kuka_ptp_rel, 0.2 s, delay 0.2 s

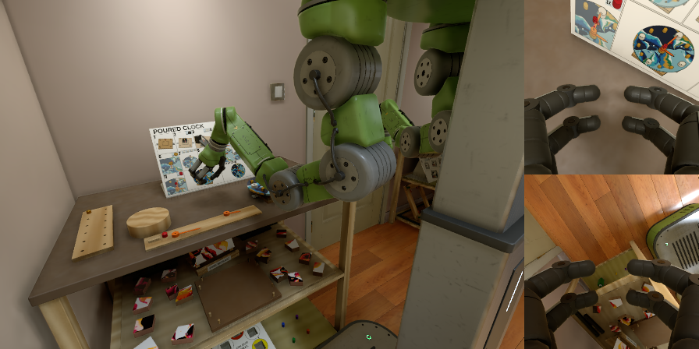R joints 37 -37 95 51 127 140 -60, 368 -415 848, 0 0 -100, -86 51 0, 30, tips 18 -23 131, 18 23 131, -18 23 131, -18 -23 131. L joints 9 -18 68 74 27 -112 141, 573 319 917, 49 24 -84, 45 -90 0, 22, tips 18 19 131, 18 -19 130, -18 -19 131, -18 19 130. Torso joints 642. Base. Camera -230 537 1211, 81 -47 -34, -51 -86 -5

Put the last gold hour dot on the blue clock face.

L: PTP_REL {A1 4.51, A2 7.30, A3 -3.02, A4 -6.23, A5 -0.11, A6 2.38, A7 -3.28}
L: GRIP(22.3)
